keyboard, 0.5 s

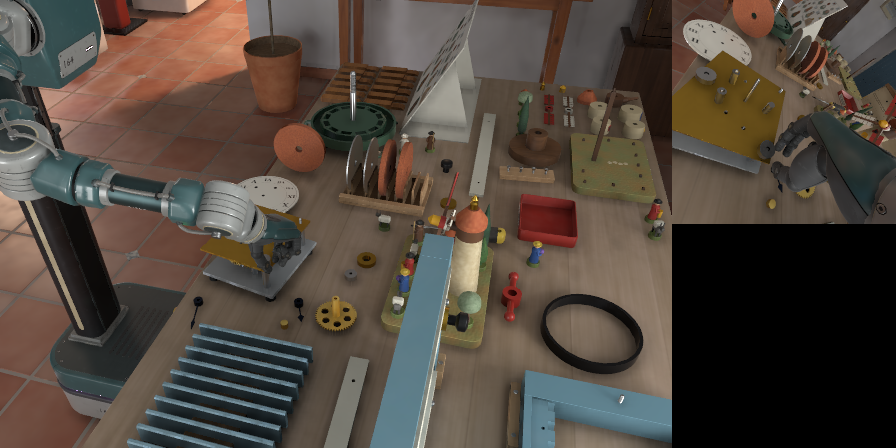R -129 724 805, 1 100 0, 60 0 80, 13, tips 16 33 123, 24 62 124, 7 61 124, -10 40 65, -22 39 59. Base. Camera 1622, -1 62 79, 100 2 0

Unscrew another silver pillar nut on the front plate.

> a40 w30 z6 thumb 1 1 0 index 0 -1 1
